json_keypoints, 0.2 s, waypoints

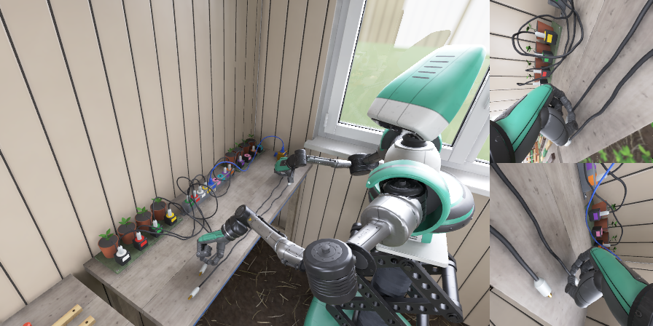R 538 -209 9, -3 -58 -81, 99 6 -8, 0, tips 18 42 106, 19 53 107, 7 45 63, -10 43 56, -22 42 51. L 530 447 13, -7 58 -81, -100 -1 9, 0, tips 19 -41 106, 19 -52 107, 6 -45 62, -10 -43 56, -22 -42 51. Base. Camera 148 883 734, 43 -75 -50, -86 -51 3
{"right": {"points": [541.4, -138.7, 106.3, 528.1, -209.4, 9.7, 548.0, -208.1, 8.1], "thumb": [18.0, 41.6, 106.4], "index": [19.2, 53.3, 106.8], "middle": [6.7, 44.8, 63.0], "ring": [-10.0, 43.1, 55.9], "little": [-21.8, 41.9, 50.9]}, "left": {"points": [539.0, 377.4, 110.0, 520.2, 447.3, 13.8, 540.1, 447.5, 12.1], "thumb": [18.7, -40.9, 105.7], "index": [19.3, -52.1, 107.1], "middle": [6.3, -45.2, 62.4], "ring": [-10.1, -43.3, 55.8], "little": [-21.8, -41.7, 51.0]}, "base": [0.0, 0.0, 0.000]}

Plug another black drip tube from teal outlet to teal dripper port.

{"right": {"points": [540.9, -138.3, 128.8, 527.3, -209.1, 32.3, 547.2, -207.9, 30.7], "thumb": [22.0, 64.6, 88.4], "index": [24.2, 31.2, 90.9], "middle": [6.7, 45.8, 61.0], "ring": [-10.2, 43.5, 55.6], "little": [-21.7, 41.9, 49.9]}, "left": {"points": [538.4, 377.6, 131.6, 519.4, 447.6, 35.4, 539.3, 447.7, 33.7], "thumb": [20.7, -57.9, 94.7], "index": [23.3, -35.1, 96.1], "middle": [6.3, -46.2, 60.7], "ring": [-10.1, -44.3, 53.8], "little": [-21.8, -42.7, 49.0]}}
